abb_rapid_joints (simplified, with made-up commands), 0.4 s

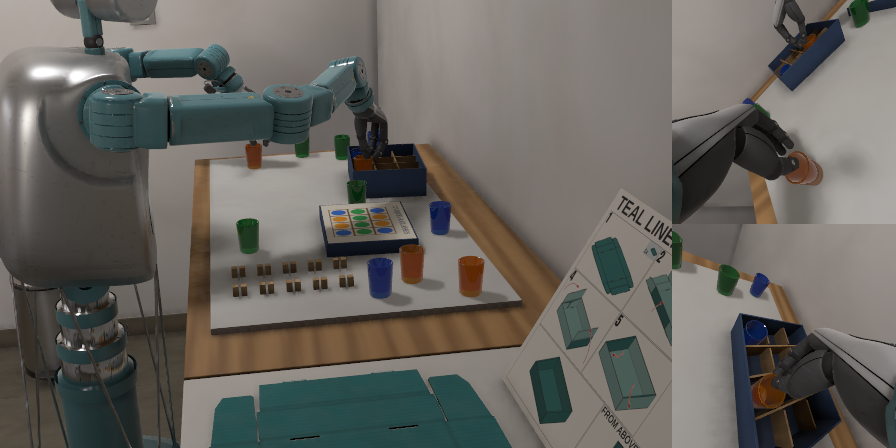R joints 94 7 -78 56 67 -65 26, 660 -6 87, -7 1 -100, 91 41 -6, 0, tips 15 40 124, 20 53 125, 4 51 125. L joints 83 71 -73 123 67 -63 35, 487 264 82, -1 0 -100, -93 36 1, 14, tips 15 -32 124, 21 -62 126, 4 -61 125. Torso joints 267. Base. Camera -140 -1726 613, 36 87 -34, 92 -39 -3
T_ROB_R: MoveAbsJ [93.6,7.3,-78.1,56.5,66.9,-64.9,26.3], v10, fine, tool0;
T_ROB_R: g_MoveTo 0.0;
T_ROB_R: Set_thumb [15.0,40.4,123.7];
T_ROB_R: Set_index [20.4,53.0,124.9];
T_ROB_R: Set_middle [3.6,51.1,125.4];
T_ROB_L: MoveAbsJ [82.8,70.6,-72.9,123.0,66.8,-62.9,34.6], v10, fine, tool0;
T_ROB_L: g_MoveTo 14.1;
T_ROB_L: Set_thumb [15.3,-32.5,124.3];
T_ROB_L: Set_index [21.3,-61.8,126.0];
T_ROB_L: Set_middle [4.4,-61.4,125.2];
Set_torso [267.4];
Set_base [0.0,0.0,0.0];

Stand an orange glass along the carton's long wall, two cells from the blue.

T_ROB_R: MoveAbsJ [92.7,7.4,-78.4,56.5,66.3,-63.9,26.6], v30, fine, tool0;
T_ROB_R: g_MoveTo 0.4;
T_ROB_R: Set_thumb [15.0,39.2,123.8];
T_ROB_R: Set_index [20.7,55.1,124.8];
T_ROB_R: Set_middle [3.7,52.1,125.4];
T_ROB_L: MoveAbsJ [82.8,70.7,-74.9,122.9,65.3,-61.1,35.2], v30, fine, tool0;
T_ROB_L: g_MoveTo 1.5;
T_ROB_L: Set_thumb [15.3,-38.5,124.3];
T_ROB_L: Set_index [21.3,-53.1,125.3];
T_ROB_L: Set_middle [4.4,-54.2,125.3];
